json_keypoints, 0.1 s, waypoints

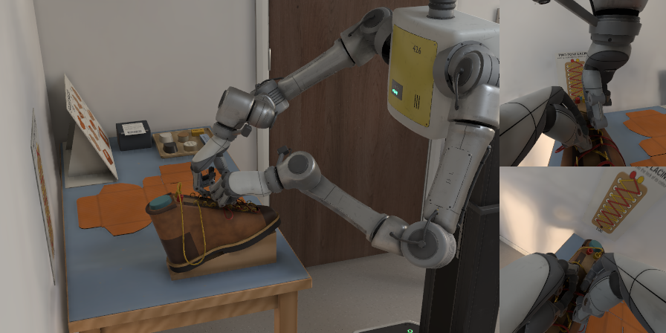R 636 -17 199, -20 9 -98, 98 0 -20, 4, tips 17 36 122, 19 65 123, 7 46 79, -11 44 71. L 634 4 191, 42 -51 -75, -90 -16 -40, 0, tips 18 -43 122, 19 -57 123, 7 -47 71, -11 -46 62. Base. Camera 941 1406 935, -24 -88 -41, -96 27 -2
{"right": {"points": [659.9, -28.0, 316.4, 624.3, -17.1, 201.7, 647.4, -17.0, 197.0], "thumb": [17.2, 35.8, 122.2], "index": [19.0, 64.7, 123.4], "middle": [7.1, 46.4, 79.1], "ring": [-10.7, 43.7, 70.8]}, "left": {"points": [583.2, 65.8, 281.2, 624.8, 2.8, 187.4, 642.9, 6.0, 195.4], "thumb": [18.4, -42.6, 121.9], "index": [19.5, -57.1, 123.3], "middle": [7.3, -47.5, 70.7], "ring": [-10.6, -45.6, 62.1]}, "base": [0.0, 0.0, 0.000]}

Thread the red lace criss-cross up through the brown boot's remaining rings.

{"right": {"points": [661.5, -34.3, 326.6, 628.5, -20.4, 211.4, 652.3, -20.2, 207.1], "thumb": [17.1, 35.7, 122.2], "index": [18.2, 65.6, 123.3], "middle": [7.1, 46.9, 80.0], "ring": [-10.7, 43.7, 70.9]}, "left": {"points": [583.4, 65.9, 281.2, 625.0, 2.8, 187.4, 643.1, 6.1, 195.3], "thumb": [18.4, -46.7, 120.1], "index": [19.6, -53.9, 121.6], "middle": [7.1, -47.5, 71.0], "ring": [-10.6, -45.7, 62.0]}, "base": [-0.4, -0.1, 0.000]}
